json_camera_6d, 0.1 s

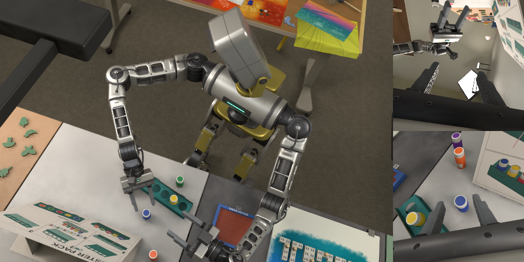R -189 266 1155, 21 94 27, -93 28 -25, 52. L -57 295 1016, -82 -52 23, -54 59 -60, 70. Base. Camera 1240, 8 -50 -86
{"right": {"position": [-0.189, 0.266, 1.155], "rotation": [0.308, 0.202, -0.930, -0.928, 0.280, -0.246], "gripper": 0.052}, "left": {"position": [-0.057, 0.295, 1.016], "rotation": [-0.173, 0.617, 0.768, -0.541, 0.592, -0.598], "gripper": 0.070}, "base": [0.000, 0.000, 0.000]}

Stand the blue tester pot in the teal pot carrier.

{"right": {"position": [-0.188, 0.270, 1.158], "rotation": [0.307, 0.203, -0.930, -0.929, 0.278, -0.246], "gripper": 0.052}, "left": {"position": [-0.057, 0.295, 1.016], "rotation": [-0.174, 0.617, 0.768, -0.541, 0.592, -0.598], "gripper": 0.070}, "base": [0.000, 0.000, 0.000]}
